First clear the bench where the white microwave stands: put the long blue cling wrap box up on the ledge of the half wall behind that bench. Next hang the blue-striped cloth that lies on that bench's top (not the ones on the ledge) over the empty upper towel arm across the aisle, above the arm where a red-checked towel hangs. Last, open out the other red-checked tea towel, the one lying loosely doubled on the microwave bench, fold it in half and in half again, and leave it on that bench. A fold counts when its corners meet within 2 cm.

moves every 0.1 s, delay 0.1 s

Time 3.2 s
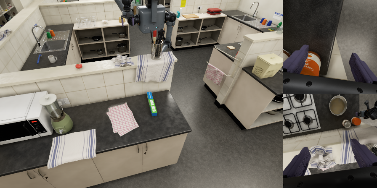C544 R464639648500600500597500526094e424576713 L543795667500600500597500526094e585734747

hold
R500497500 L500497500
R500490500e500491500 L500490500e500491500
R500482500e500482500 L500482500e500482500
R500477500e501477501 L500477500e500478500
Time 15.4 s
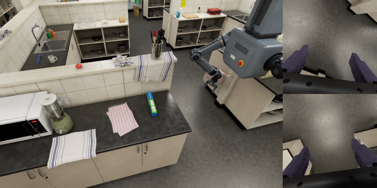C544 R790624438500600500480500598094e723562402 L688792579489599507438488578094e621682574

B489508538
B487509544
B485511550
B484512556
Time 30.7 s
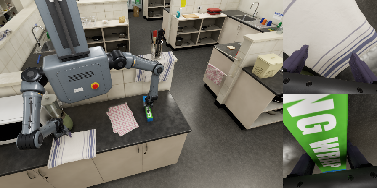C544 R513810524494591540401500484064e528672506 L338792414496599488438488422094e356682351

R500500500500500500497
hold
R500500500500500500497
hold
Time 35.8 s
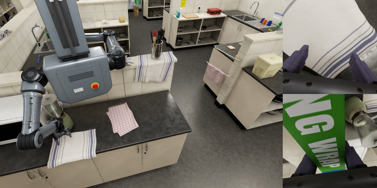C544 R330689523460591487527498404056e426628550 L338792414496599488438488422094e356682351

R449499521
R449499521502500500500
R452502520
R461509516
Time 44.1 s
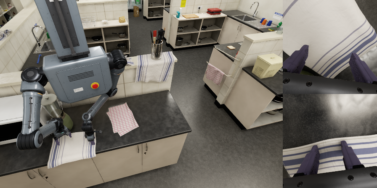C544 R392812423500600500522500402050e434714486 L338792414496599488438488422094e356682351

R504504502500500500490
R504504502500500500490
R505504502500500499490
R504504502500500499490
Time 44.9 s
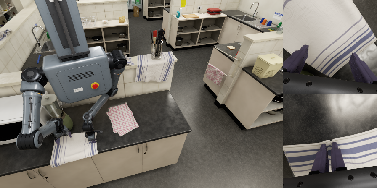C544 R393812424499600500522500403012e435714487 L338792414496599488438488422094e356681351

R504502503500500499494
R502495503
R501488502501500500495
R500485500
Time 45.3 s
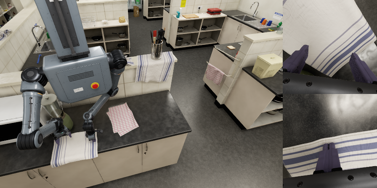C544 R394810424500600500522500403000e437714488 L338792414496599488438488422094e356682351

R500487499500500500500
R500493500
hold
R500500500
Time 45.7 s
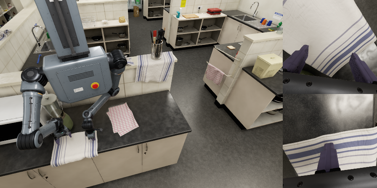C544 R394806424500600500522500403000e438715488 L338792414496599488438488422094e356681351

hold
hold
hold
hold
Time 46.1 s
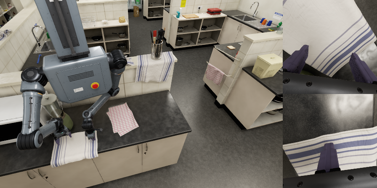C544 R394806424500600500522500403000e438715488 L338792414496599488438488422094e356681351

hold
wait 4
R501500499500500500520
R502501498500500500540
R502501498
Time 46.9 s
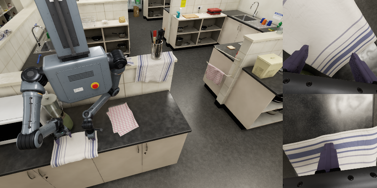C544 R394806424500600500522500403000e438715488 L338792414496599488438488422094e356681351

R502501498500500500540
R502501498500500500540
R502501498500500500539
hold
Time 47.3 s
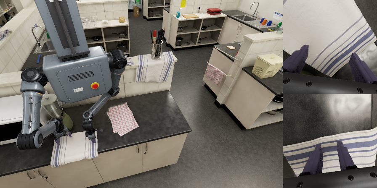C544 R395807423500600500522500403049e438715488 L338792414496599488438488422094e356681351

hold
R500500500
hold
R500501500
R500507500
R500513500
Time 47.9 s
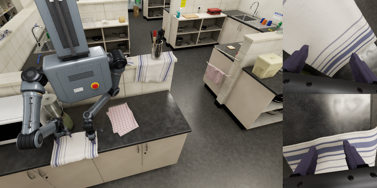C544 R395807423500600500522500403060e438715488 L338792414496599488438488422094e356681351

R500514500
R500512500
R500507500
R501504500
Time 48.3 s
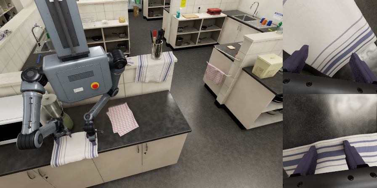C544 R395812423500600500522500403060e437714486 L338792414496599488438488422094e356681351

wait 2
R502504501500500500490
R502504501500500500490
R503504501500500500490
hold
R503504501500500499490
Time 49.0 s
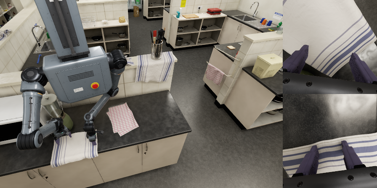C544 R395812423500600500522500403050e437715487 L338792414496599488438488422094e356682351

R504504502500500499490
R504504502500500500490
R504504502500500500490
R504504502
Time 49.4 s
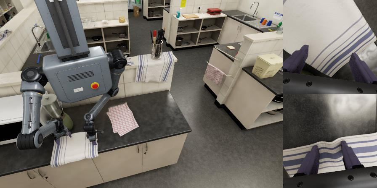C544 R396812423499600499522500403045e437715487 L338792414496599488438488422094e356682351

R503504502501500499490
R503504502501500499490
R502504502500500500490
R502504502500500500490
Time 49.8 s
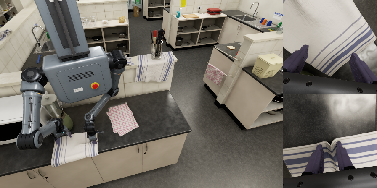C544 R396812423499600499522499403021e437715487 L338792414496599488438488422094e356681351

R501504502501500499490
R501504502501500499490
R501504502500500500494
R501504502500500500495
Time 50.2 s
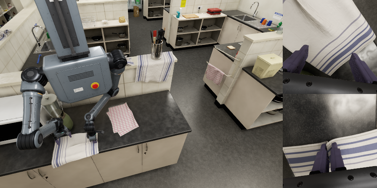C544 R396812423500600499522499403003e437715487 L338792414496599488438488422094e356681351

hold
hold
hold
hold
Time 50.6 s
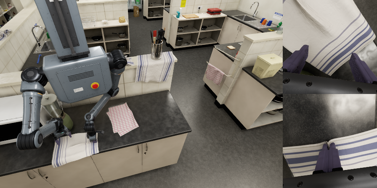C544 R396812423500600499522499403003e437715487 L338792414496599488438488422094e356681351

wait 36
R501503503
R501496503e499499503
R501488503e501500504
R500485500
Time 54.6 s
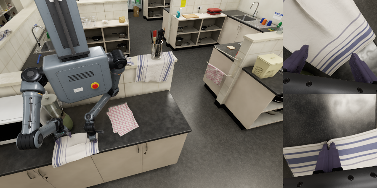C544 R397811423500600500522500403003e438715488 L338792414496599488438488422094e356682351

R500487499
R500492500
hold
hold
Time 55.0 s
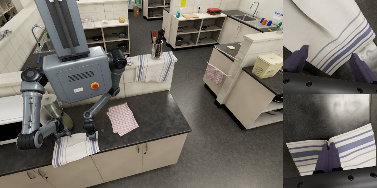C544 R397806423500600500522500403003e439715489 L338792414496599488438488422094e356682351

hold
hold
R499485503498500502500
R498468507495501504500
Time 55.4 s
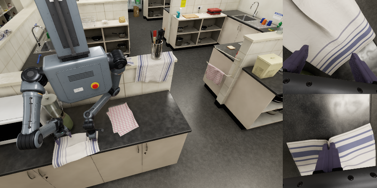C544 R397805423500600499522500403003e440715490 L338792414496599488438488422094e356682351

R498458512493501505500e522498525
R497452513492501506500e524497524
R495449514492501507500
R495450516492502508500
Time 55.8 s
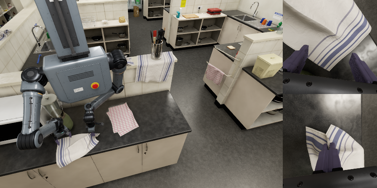C544 R395786428491599488521490403003e451714500 L338792414496599488438488422094e356681351

R495451519491503508500e525494522
R495452522490503509500
R493454525489504509500
R493455527488506510500
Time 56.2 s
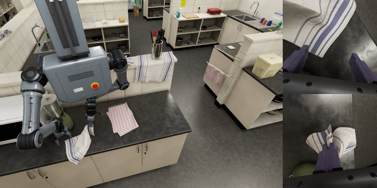C544 R393764437477594475519479404003e462710510 L338792414496599488438488422094e356681351

R493459529487507510500
R493462531487507510500
R491465533487508510500
R491468533487508510500
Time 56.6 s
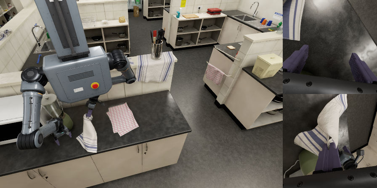C544 R389747449461584461514463408003e479701521 L338792414496599488438488422094e356681351

R492470534488508511500
R492471534488508511500
R492471533487508510500
R492470534487509510500
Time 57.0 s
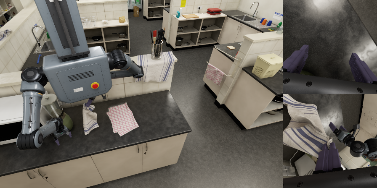C544 R386733464445568452510448415003e496691525 L338792414496599488438488422094e356681351

R492470534487509510500
R493470534487508510500
R492470535488508510500e520480502
R493470535488508510500
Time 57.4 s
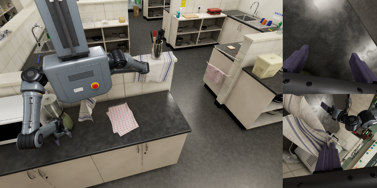C544 R382720479430549449508434425003e506682526 L338792414496599488438488422094e356681351

R493470535488508510500
R493471534487509510500
R493472533488508510500
R494474530489507509500
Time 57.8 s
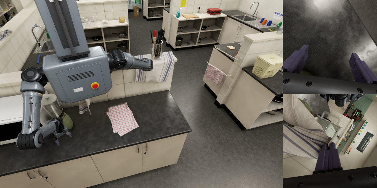C544 R379707495418529451510422438003e512677525 L338792414496599488438488422094e356681351

R495479525491506507500
R497485517494504505500
R498492509497502503500
hold
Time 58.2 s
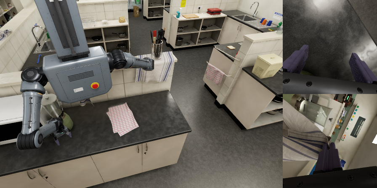C544 R377698504412515455513417446003e513676524 L338792414496599488438488422094e356681351

hold
hold
B500499500
B500495499
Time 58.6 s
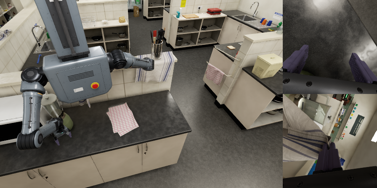C544 R377698505412515455513416447003e513676524 L338792414496599488438488422094e356681351

B499488497
B498481495
B498475493
B497469491
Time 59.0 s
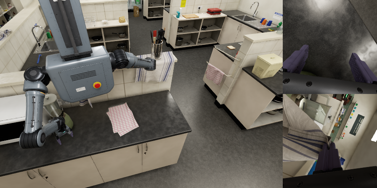C544 R382698506412515456513416447003e518676525 L342792416496599488437488423094e360681353

B497463490
B496457489
B496451487
B495447485
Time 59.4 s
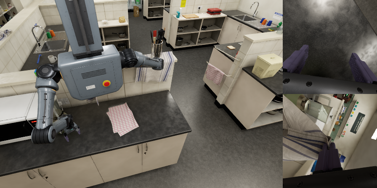C544 R402698513410515459511416446003e542676527 L359792425495599488435488425094e377681362

B495443484
B495439484
B494435483
B493433482
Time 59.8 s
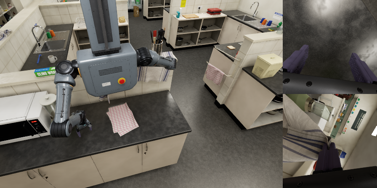C544 R430698522408515463508416446003e572676529 L383792436495599489431488428094e399681373

B493431481
B494430481
B494430481
B493429481
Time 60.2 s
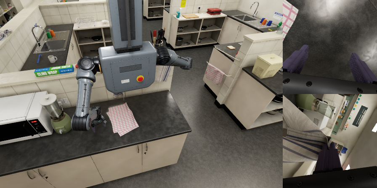C544 R465698531406515469505416445003e607676529 L412792447494599489427488433094e424681383

B493429481
B494431482
B494433482
B494436482
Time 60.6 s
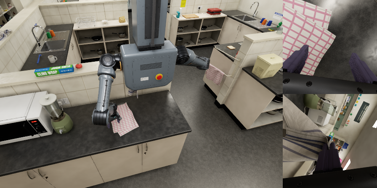C544 R500698537405515474502416445003e641676527 L443792457493599489423488437094e450681392

B494439483
B495442485
B495446486
R500500500 B495451487
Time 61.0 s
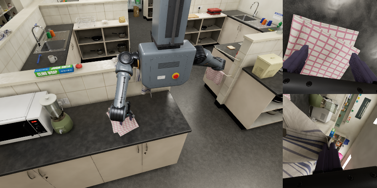C544 R530698541403515479499416445003e670676524 L469792463493599490420488441094e473681399

B496457488
B497463490
B498468491
B498474493
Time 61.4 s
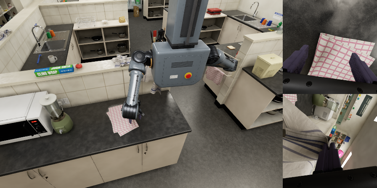C544 R551698543403515482497416445003e689676521 L487792467492599490418488444094e488681403

B498481495
B499487497
hold
B501497497
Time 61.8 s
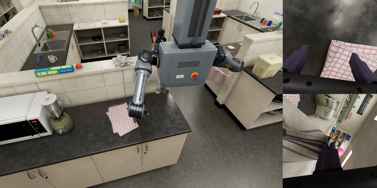C544 R559698543402515484496416445003e695676520 L495792469492599490418488445094e493681404

B505496491
B509492483
B514487476
B518483468
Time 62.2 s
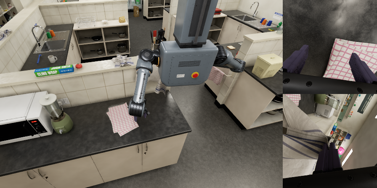C544 R564698547402515487494416445003e700676518 L497792474492599490416488448094e493681411

B521479461
B525475454
B528472448
B531469442
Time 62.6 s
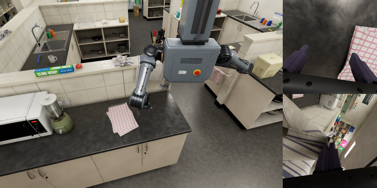C544 R580698556401515498489416446003e711676514 L505792491491599491410488457094e494681427

B534466437
B536463432
B538461428
B540459424
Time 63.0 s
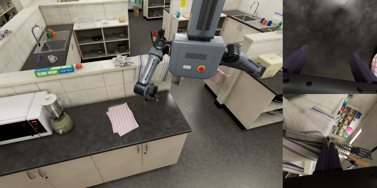C544 R614698569403515519477416450003e735676498 L527792523489599493403488478094e504681467

B541457422
B542456420
B542456419
B543456418
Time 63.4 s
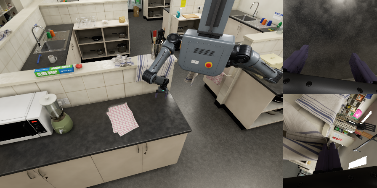C544 R655698575411515542466416457003e755676476 L559792551488599496401488502094e523681503

B543455418
B542456420
B541457422
B540458424
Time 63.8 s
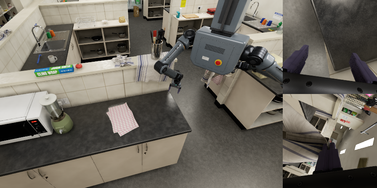C544 R696698571424515563456416467003e769676450 L597792571487599499404488526094e551682533

B539460427
B537463431
B534466435
B531468440
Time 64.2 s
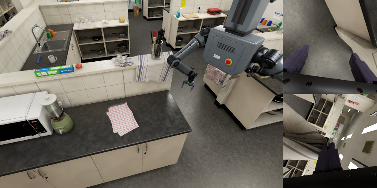C544 R728698560438515577450416476003e774676431 L631792580487599502411488545094e573682550

B528471446
B526475453
B522479460
B518483467
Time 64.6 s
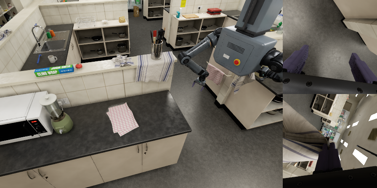C544 R754698545453515587447416486003e776676407 L663792582488599504421488560094e603682564

B514486474
B511490481
B506495489
hold
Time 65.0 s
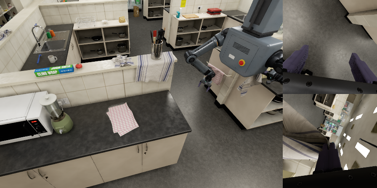C544 R764698537459515590446416490003e776676400 L676792581488599505426488566094e612682567

B500505499
B499513499
B498521498
B497529497
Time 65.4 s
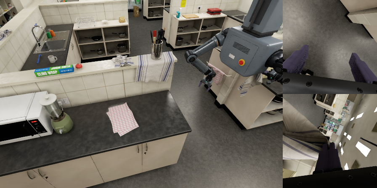C544 R763698539460515590446416490003e775676402 L675792583488599505426488566094e611681569

B497536496
B497543495
B496549494
B495554494
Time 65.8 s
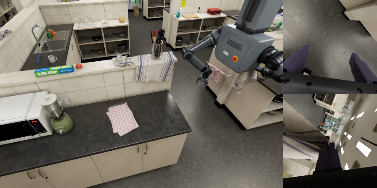C544 R756698555461515591446416491003e764676420 L668792600488599505427488567094e603681590

B495559494
B495563493
B495565493
B494567492
